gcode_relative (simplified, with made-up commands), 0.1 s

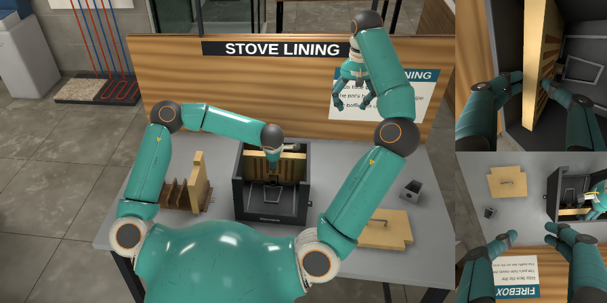R 477 -322 417, 0 0 -100, 0 100 0, 44, tips 0 -31 146, 12 30 146, -12 30 146. L 501 -101 179, 58 0 -82, -82 -1 -58, 28, tips 0 25 145, 12 -20 146, -12 -20 146. Base. Camera -442 -158 1038, 73 17 -66, 17 -98 -7

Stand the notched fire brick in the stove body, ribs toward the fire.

T1 G91 G1 X0.0 Y0.0 Z0.0 A0.0 B0.0 C0.0 S43.9
T2 G91 G1 X0.0 Y0.0 Z0.0 A0.0 B0.0 C0.0 S12.7
T2 M100 (thumb) 0.0 -2.1 -1.1
